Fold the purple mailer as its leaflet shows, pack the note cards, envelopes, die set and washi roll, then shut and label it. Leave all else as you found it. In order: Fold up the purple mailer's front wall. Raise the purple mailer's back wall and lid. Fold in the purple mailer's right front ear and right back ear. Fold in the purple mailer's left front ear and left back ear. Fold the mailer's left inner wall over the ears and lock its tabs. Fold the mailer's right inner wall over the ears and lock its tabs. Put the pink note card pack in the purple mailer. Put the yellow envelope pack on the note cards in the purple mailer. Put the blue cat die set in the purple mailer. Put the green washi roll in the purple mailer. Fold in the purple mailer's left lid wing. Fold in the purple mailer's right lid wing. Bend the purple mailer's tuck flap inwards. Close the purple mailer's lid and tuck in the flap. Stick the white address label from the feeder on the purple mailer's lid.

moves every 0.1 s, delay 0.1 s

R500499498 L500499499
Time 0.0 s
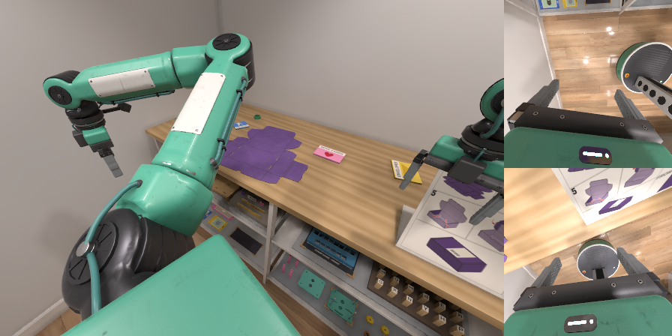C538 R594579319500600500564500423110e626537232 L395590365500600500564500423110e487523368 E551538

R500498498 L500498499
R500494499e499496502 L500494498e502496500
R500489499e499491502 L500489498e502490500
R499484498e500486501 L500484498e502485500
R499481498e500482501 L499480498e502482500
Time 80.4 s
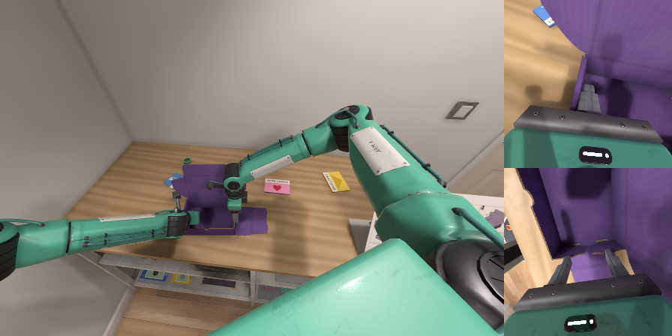C545 R482673359498600500498500600067e563572359 L431684366492572569600505507000e376590283 E477545

L491511504506500500500
L492513503e500511495
R505521499 L493515503e501510496
L493515503e500511495
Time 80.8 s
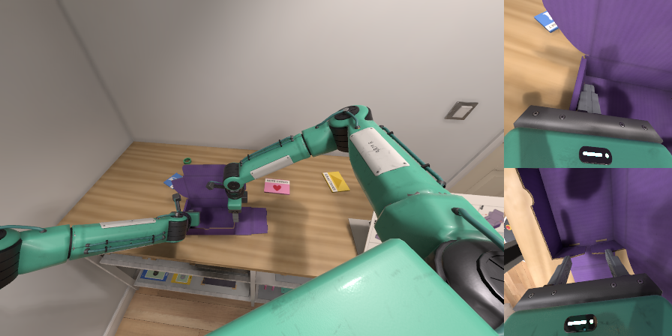C544 R482673360498600500498500600067e563573359 L431685367491570571600506507000e376592283 E477545

hold
L493515503
hold
hold
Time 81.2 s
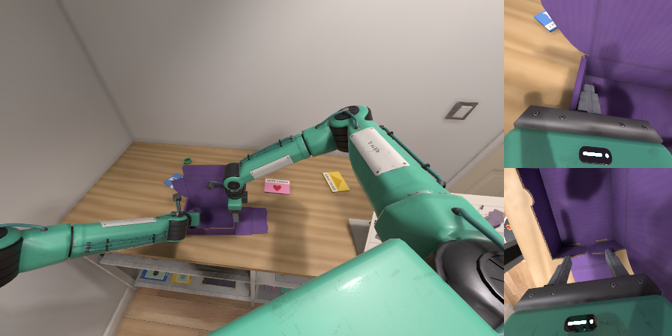C544 R482673360498600500498500600066e563573360 L431685367491570570600506507000e377591283 E477545

hold
R504517500 L497514504504501497500
R503513500 L500515505504502496500
R501504500 L503515506504503495500
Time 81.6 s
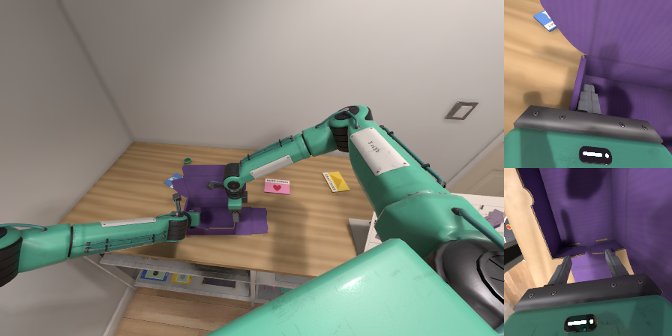C544 R482673359499600500498500600067e563573359 L431685367492571570600505505000e377591283 E477545

R502496501499501499491 L506515507504504495500
R513494501500506504500
R527496501501512508491 L503514507
R534502500501519508500e546500491
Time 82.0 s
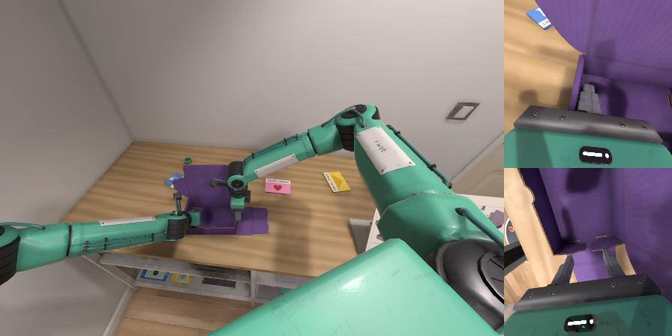C545 R489671359494600500507500600060e573572357 L433685366496572569600503503000e377590283 E477545

R530506500500524506500e537501491
R522508501498528504500e527504492
R518509501497531502500 L502514506505501497500
R515508502497533501500
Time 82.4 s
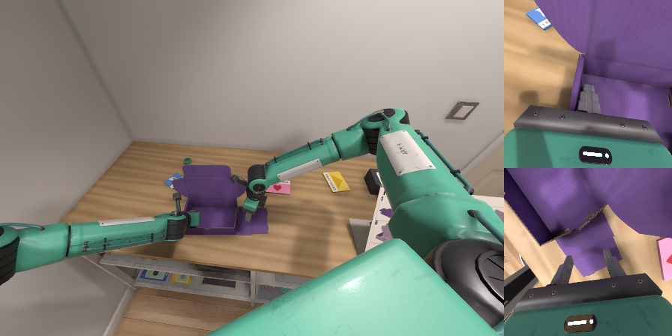C545 R500674359488599503550504587060e586573354 L433685366496572570600503502000e377590282 E477545

R514508501496534500500
R512509501495534499500e510509495
R511509501495534499500e507507496
R511509502495534499500e507507496
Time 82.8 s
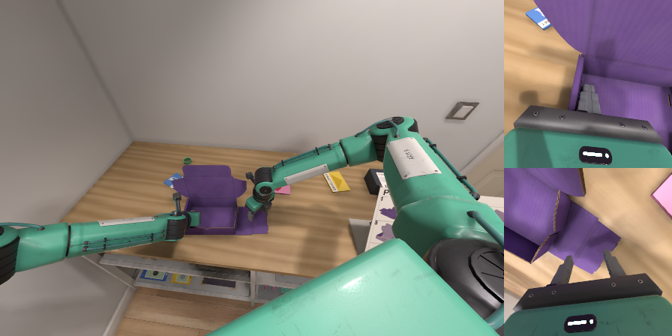C545 R504677359490599502582507557060e590577352 L433685366496572570600503502000e377590282 E477545

R511509502496534500500e508508495
R510511501496533500500e507509495
R509512501496531499500e505509496
R507516501497522499500
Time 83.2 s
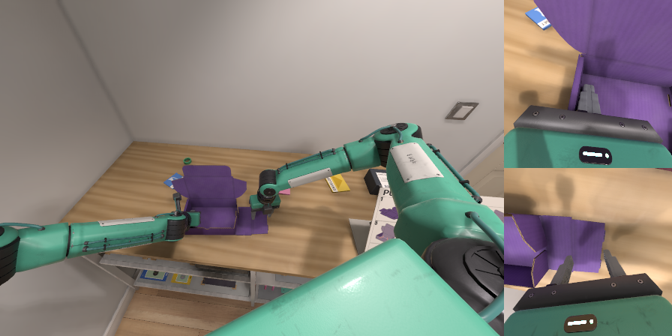C545 R508681359491600501599509512060e593581350 L433685366496572570600503502000e376590283 E477545

R504519501498512500500
R501517501499505500500
R500512501
R500508501
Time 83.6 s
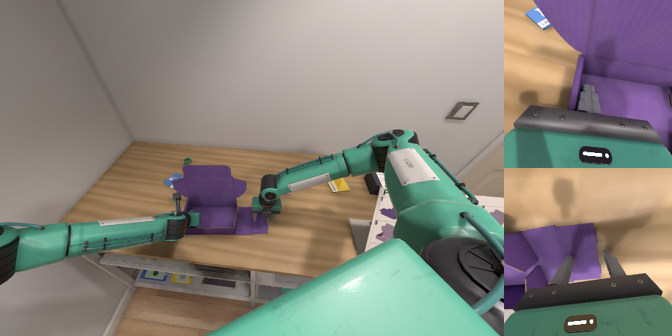C545 R510688359491600500600509500060e593584349 L433685366496572570600503502000e376590282 E477545

R500505500
hold
hold
R497504501 L502515505
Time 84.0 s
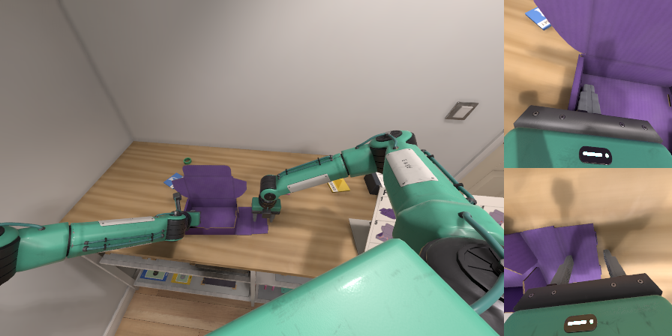C544 R510688359492600500600508500060e592585350 L433685367496572570600503502000e377590283 E477545

R495503501 L502515503
R491502501
R488502501500500502500
R488502500
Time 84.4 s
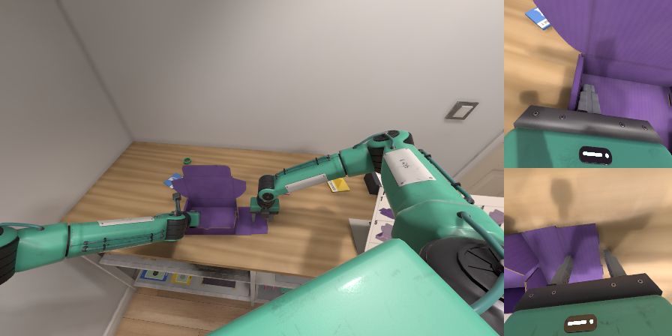C545 R507688359493600500600507500062e590585350 L432685366496572569600503502000e376590282 E477545

R491501500
R493501500
R494499500
R494497500
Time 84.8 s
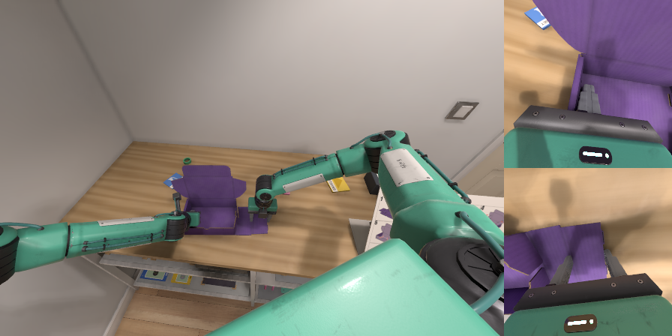C545 R506688359493600500600507500062e589585350 L432685366496572569600504502000e376590282 E477545

R494494500
R493490500
R492488500e499493502
R490487500
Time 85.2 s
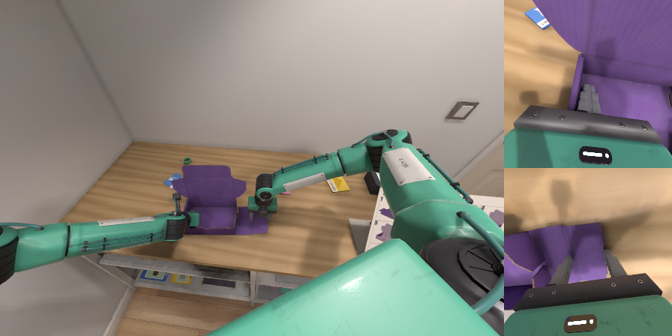C545 R506685359493600500600507500062e589584350 L432685366496572569600504502000e376590282 E477545

R488486500
R485486501
R482486501
R480487501
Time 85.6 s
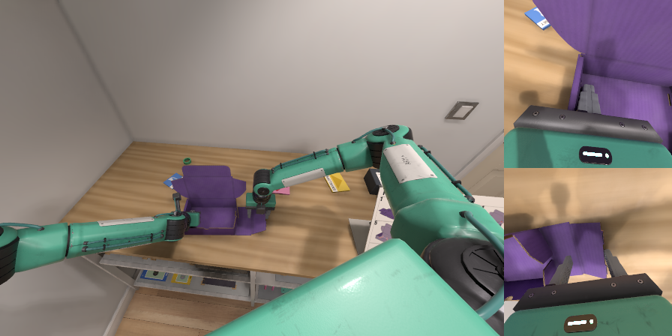C545 R502678359493600500600507499062e588581352 L432685366496572569600504502000e376590282 E477545

R480490501500499504500
R494498500500500510500
R509503500500500517500
R519505500500500521500
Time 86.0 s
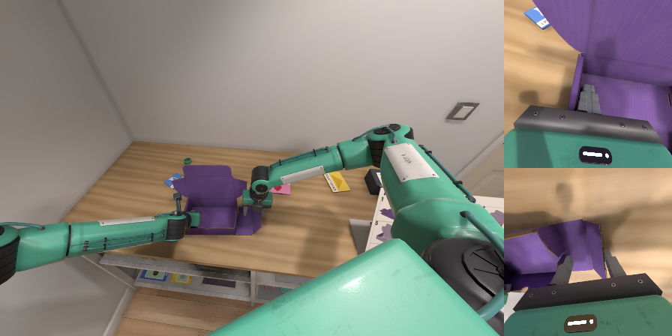C545 R502677359481598500598519500060e595582349 L433685366496572569600504501000e377590282 E477545

R520506500500500522500e546502475
R516509500500500522500e538502477
R511510500500500521500
R507510501501500517500
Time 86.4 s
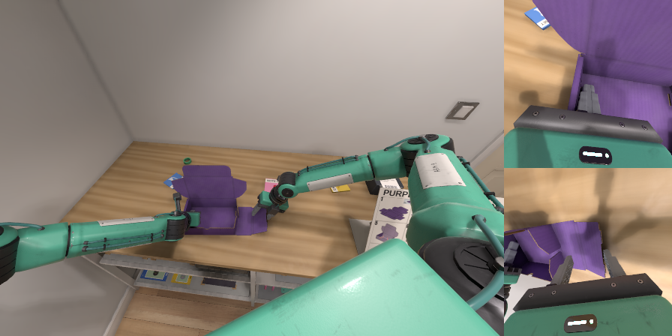C545 R508681359449586500586551500060e610583339 L433685366496572569600504501000e376590282 E477545

R503507501501500511500
R500504500500500506500
hold
hold
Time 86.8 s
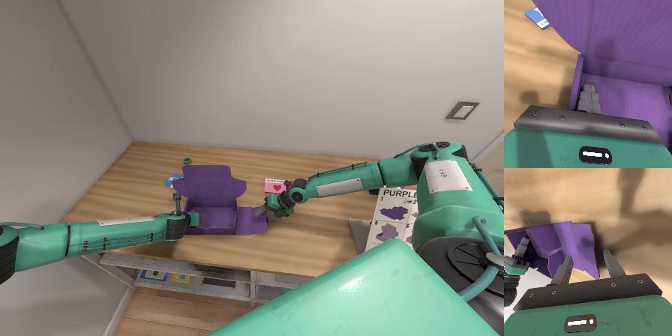C545 R509682359442582500582558500060e614584337 L433685366496572569600504501000e376590282 E477545

hold
hold
hold
R500500500
R500500499
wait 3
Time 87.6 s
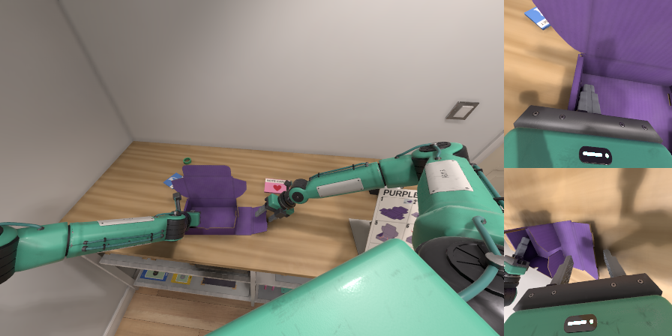C545 R509682359442582500582558500060e614584336 L433685366496572569600504501000e376590282 E477545

R495500500500500504500
R489499499500500508500
R482498499500500511500
R477497499500500512500
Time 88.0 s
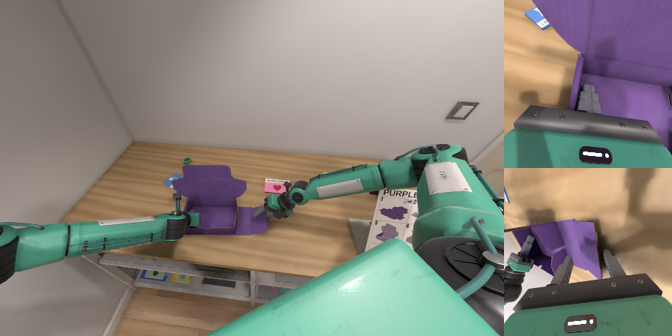C545 R505681358435576500576565500060e614587336 L433685366496572569600504501000e376590282 E477545

R474498500501500509500
R473498500
R474496499502500499500e477492519
R477492499503500495500
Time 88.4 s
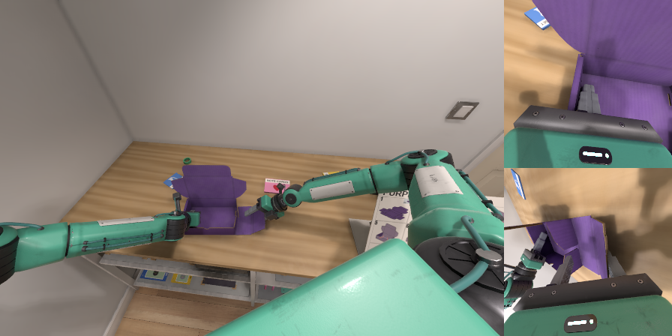C545 R494680358430571502571570502060e608589339 L433685366496572569600504501000e376590282 E477545

R480487500503500490500
R480483500503501485500
R478481501504502482500e474495516
R476481501504502481500
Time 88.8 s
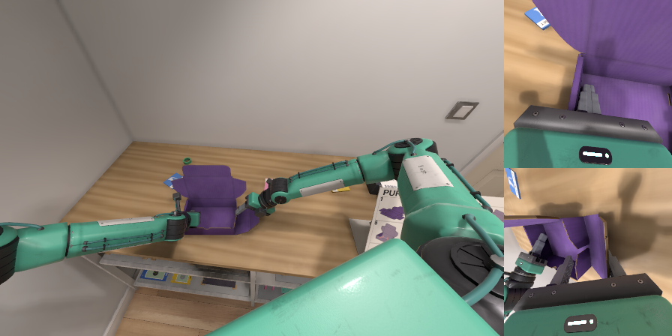C545 R486673358448585507585552504060e599586345 L432685366496572569600504501000e376590282 E477545

R475480501503501482500
R476479501502501483500
R474481501501501485500
R472487501500501488500
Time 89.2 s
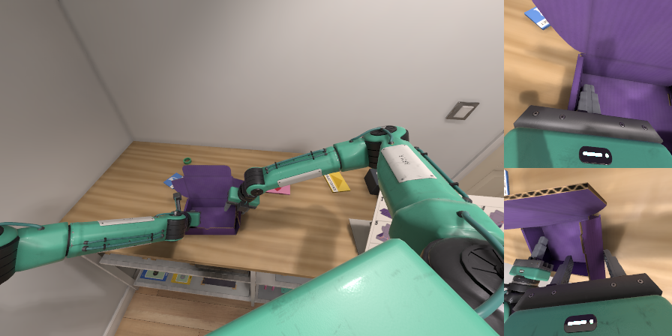C545 R477666358467594510594533503060e582582353 L433685366496572569600504501000e376590282 E477545

R472499501501501491500
R476510501503501492490
R484519503508501493500e466507504
R492525505513501494480e472510501
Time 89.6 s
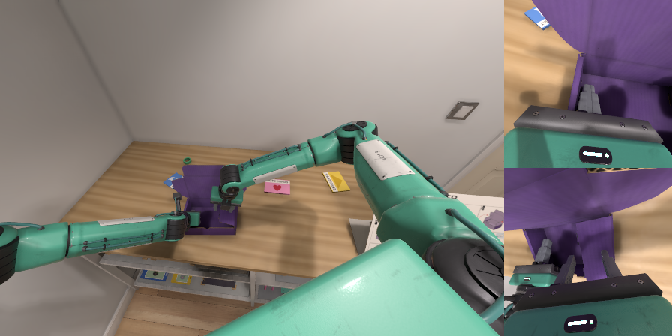C545 R468668358479596516598521503051e566582356 L433685366496572569600504501000e376590282 E477545

R501528508517502494500e479513499
R506527510518502494478e481516497
R508526511517503492500e480515497
R508524510516504491490
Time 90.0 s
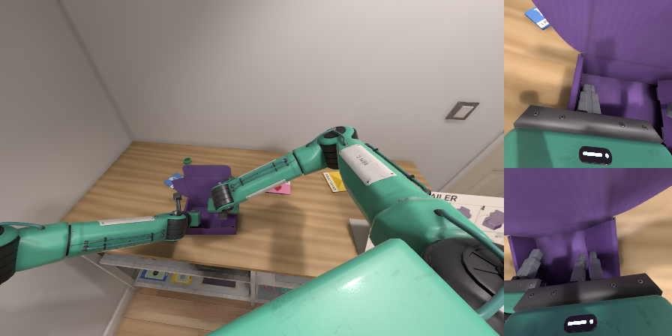C545 R469678362489591539599510504009e557588356 L433685366496572569600504501000e377590282 E477545

R507520508513505490500
R508514506510505490500
R511508504505505491500
R514503502502505492500
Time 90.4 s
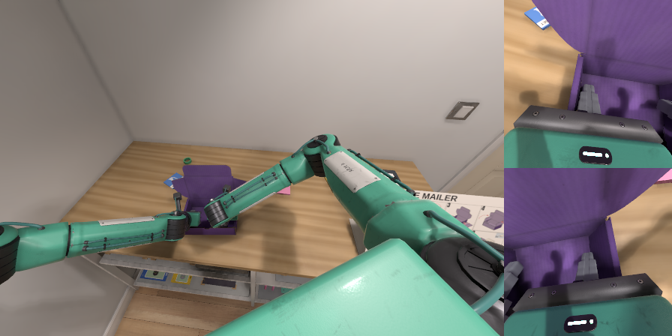C545 R473684364505585553600496497000e549592354 L433685366496572569600504501000e377590282 E477545

R515500501501503494500 L500514503
R516500501501502496500
R518499503e507495502
R518500503501502498500
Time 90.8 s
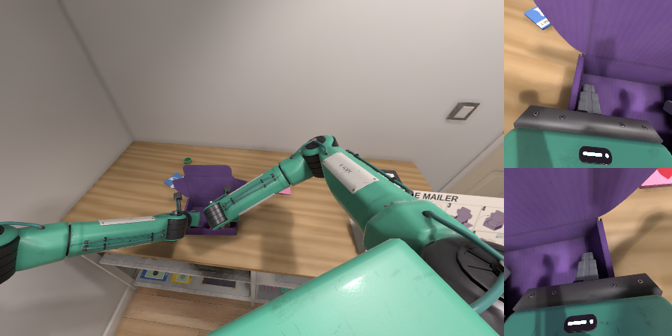C545 R477684364510584554600492494000e550592354 L434685366496572569600504501000e377590282 E477545

R513500505506501499500
R509501506510500499500
R508501507512499500500 L498514502
R508502507512499501500
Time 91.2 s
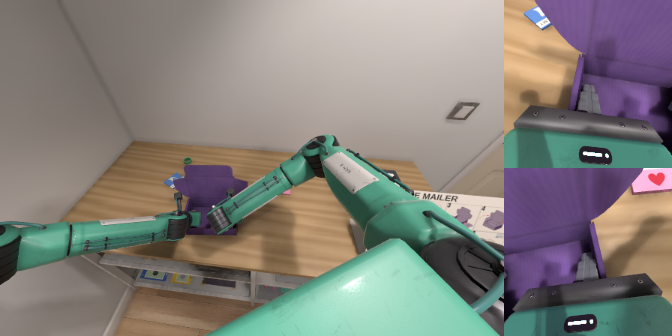C545 R479683365509577563600493494000e550593354 L434685366496572569600504502000e378590283 E477545

R508505507511499501500
R508508506509499500500
R507512505506499500500e497505498
R506514504 L498515502
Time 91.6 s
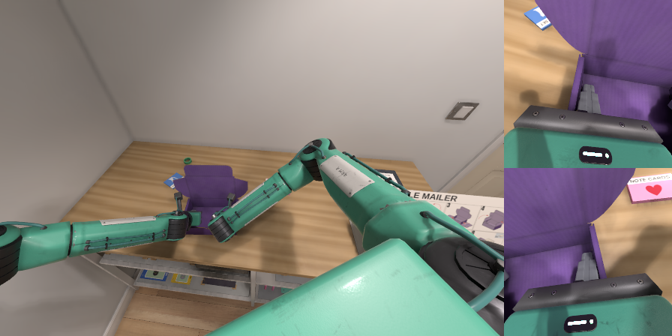C544 R478684367507570571600495495000e548595354 L434685367496572569600504502000e378590283 E477545

R506515504
R506515504 L498515502
R506515504
hold
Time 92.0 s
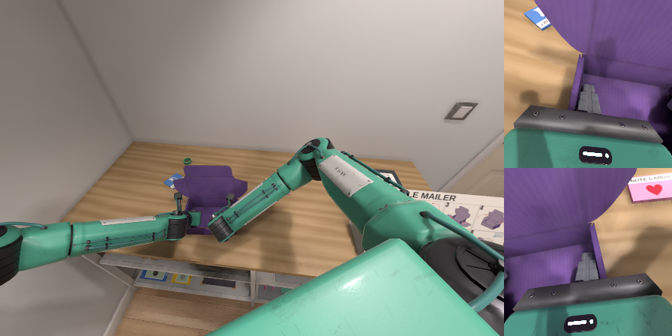C544 R478684367508571570600494495000e547595354 L433685367496572569600504502000e377590284 E477545

hold
R504511504 L499511502
R502507504 L500507502
R499498503 L502498502e496508493
R494489502503500502500 L504489502503500497500
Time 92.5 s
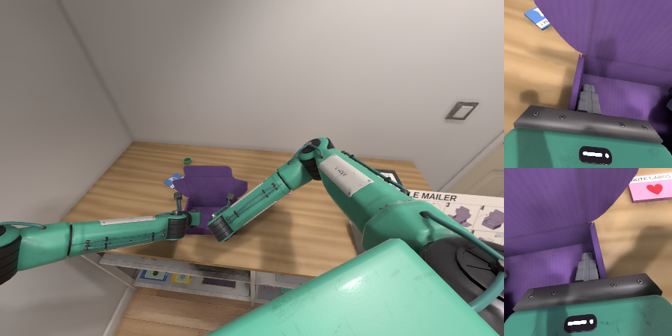C545 R478684366508571570600494495000e547594354 L433685366496572570600503502000e377590282 E477545

R491480500497498504500 L505478500497501497500
R490472494490496506500e513479507 L504470494489502497500
R496468487485496506500e521474508 L500466486484503497500
R503467483483496504500e526474507 L494466481483502498500e493450503
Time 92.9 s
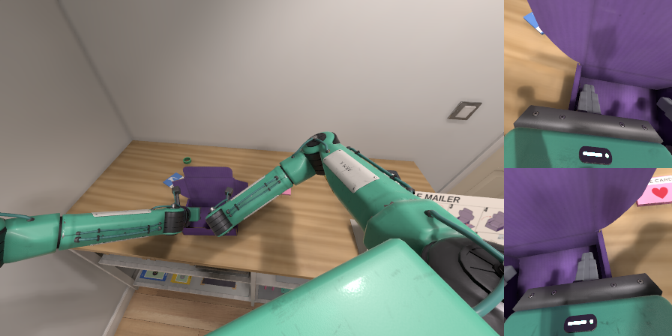C545 R475675363501578563600499499000e554586354 L435676364500579562600499500000e376574283 E477545

R514473487484492501500e534474505 L482470478487501500500e485464491
R524481493486486498500e540474502 L471476476491501502500e478472484
R536490501489478495500e548473499 L459481474495500504500e474478475
R545497506491472492540e551474495 L453484472498500505500e467492465
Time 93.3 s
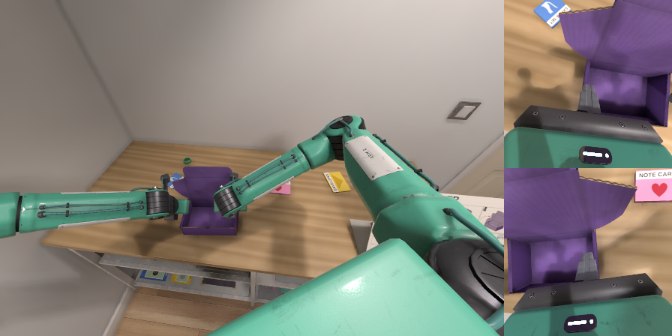C545 R485665360493590542598499520000e570575356 L424663354500588548600501499000e367561277 E477545

R549501511491470492540e548474492 L450486471500500506500
R547502515492470492540 L449486472501499506500
R543503521492471492540 L451487474501499506500e471500456
R540504527492471492540e530491489 L456488477501500505500
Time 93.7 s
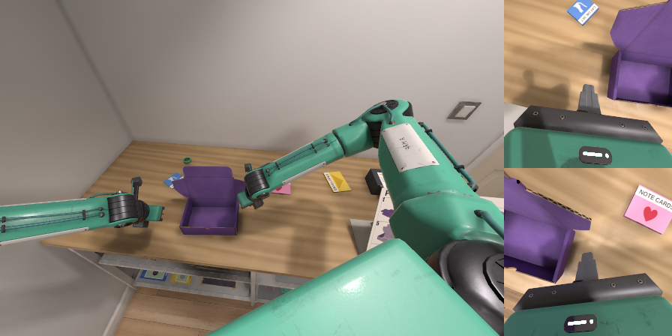C545 R504665367489596526580493559017e589564352 L403656343492587548600509499000e353559258 E477545

R536505534493472492540e522499491 L466492481501500504500
R534507538493472492540e510497496 L479494488
R531507544493472492540 L491497494
R529507548493473493533
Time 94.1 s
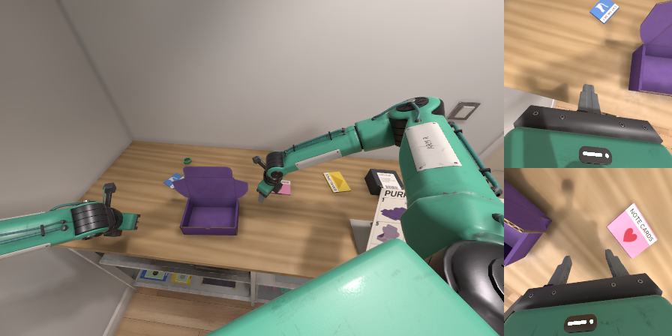C545 R516667381491599513554493584087e596562350 L393654337489586549599513499000e348558248 E477545

R527507547493474493500
R524506543494476494500 L500500500500500501500
R517505531496482495500
R512503519498488496500
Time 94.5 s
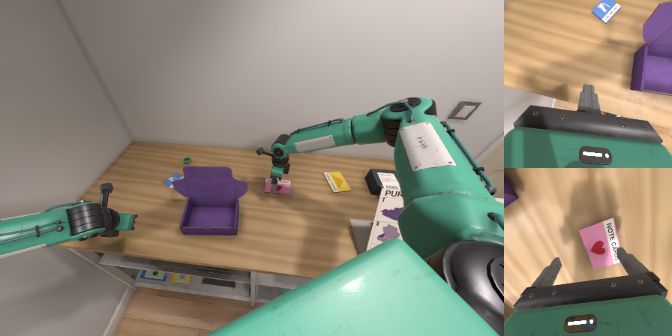C545 R528671401498600500519500598110e591566351 L392654337488587549599514499000e348558248 E477545

R505501508
R502499502
hold
R501499499500500500500
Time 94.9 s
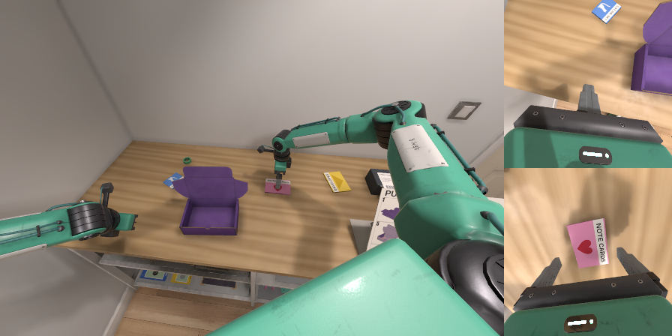C545 R529671404500600500514500599110e590567352 L392654337488586549599514499000e348558248 E477545

hold
hold
hold
hold
R500499498 L500499497
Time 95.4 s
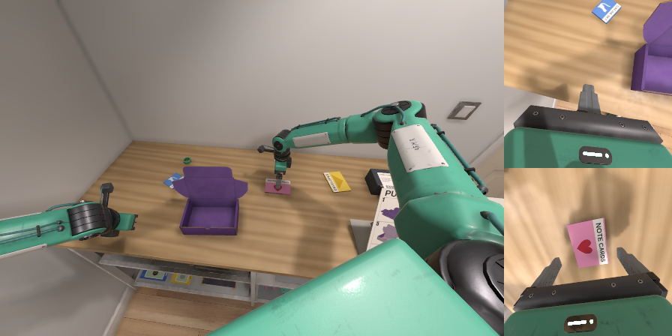C545 R529671404500600500513500599110e590567352 L392654337488587549599514499000e348558248 E477545

R501498497 L500498496
L500498496
hold
hold
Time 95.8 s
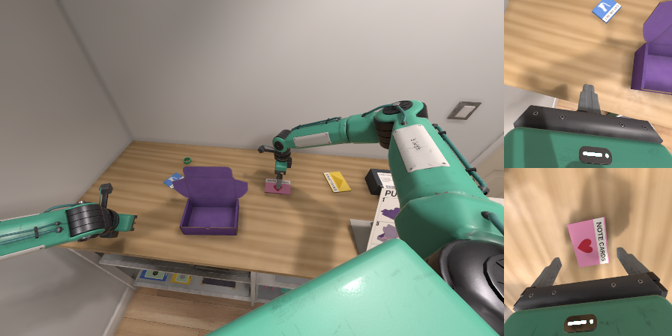C545 R529671403500600500514500599110e590566352 L392654336488586549599514499000e348558248 E477545

hold
R500504499
R501509500e493506502
R502518500e489509503
R503524501
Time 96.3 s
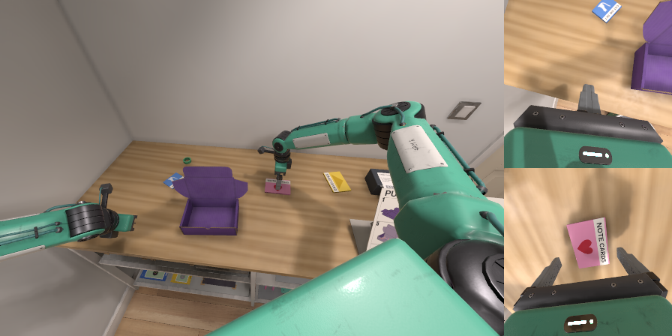C545 R530674404500600500513500599110e588568352 L392654336488587549599514499000e348558248 E477545

R502526500
R501523500
R500518499
R500514499
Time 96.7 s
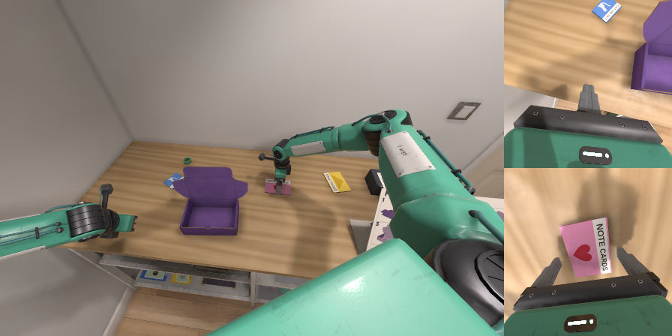C545 R530685404500600499514501599110e585575352 L392654336488587549599514499000e348558248 E477545

R501509498
R500505499
R500502499
hold
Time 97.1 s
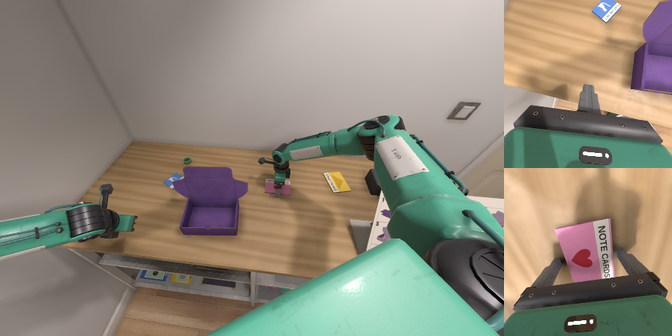C545 R530688404500600500514500599110e584577352 L392654336488586549599514499000e348558248 E477545

R501500499500499500500
R501500499500499500474
hold
hold
